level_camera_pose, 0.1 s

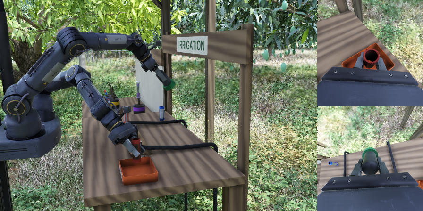R 14 182 1494, 59 77 25, 18 18 -97, 42. L -86 420 1119, 66 67 -34, -45 0 -89, 31. Base. Camera 515, -1 21 98, 100 3 0
R504545623559577525518518403042 L479605530566567466455500411031 B500500500

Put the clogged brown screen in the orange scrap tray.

R504545623559577525518518403036 L479606530566567466455500411027
